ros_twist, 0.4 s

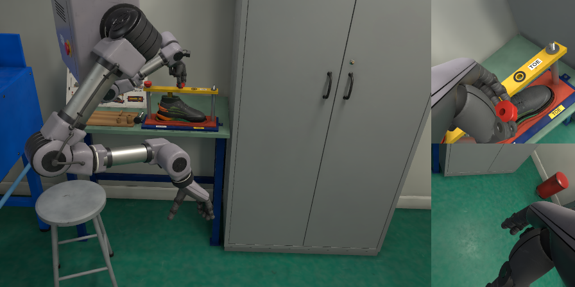R 143 -299 883, -28 -9 -96, 96 6 -29, 96, tips 15 -12 123, 26 105 124, 5 106 125, -16 106 122, -40 102 103. L 439 367 1017, 0 -18 -98, -63 -77 14, 29, tips 15 -25 124, 22 -68 125, 5 -70 125, -12 -43 56, -28 -40 51. Base. Camera -267 -1127 1691, 44 74 -51, 87 -50 4

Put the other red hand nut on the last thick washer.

right_twist: {linear: {x: 0.000, y: 0.000, z: 0.000}, angular: {x: 0.00, y: 0.00, z: 0.00}}
right_gripper: {position: 0.096}
right_thumb: {thumb_x: 0.000, thumb_y: 0.000, thumb_z: 0.000}
right_index: {index_x: 0.000, index_y: 0.000, index_z: 0.000}
right_middle: {middle_x: 0.000, middle_y: 0.000, middle_z: 0.000}
right_ring: {ring_x: 0.000, ring_y: 0.000, ring_z: 0.000}
right_little: {little_x: 0.000, little_y: 0.000, little_z: 0.000}
left_twist: {linear: {x: 0.193, y: -0.044, z: 0.039}, angular: {x: 0.12, y: -0.08, z: -0.68}}
left_gripper: {position: 0.013}
left_thumb: {thumb_x: 0.001, thumb_y: -0.018, thumb_z: -0.007}
left_index: {index_x: -0.002, index_y: 0.007, index_z: -0.003}
left_middle: {middle_x: 0.000, middle_y: 0.005, middle_z: -0.003}
left_ring: {ring_x: 0.000, ring_y: 0.000, ring_z: 0.000}
left_little: {little_x: 0.000, little_y: 0.000, little_z: 0.000}
cmd_vel: {linear: {x: 0.000, y: 0.000}, angular: {z: 0.000}}
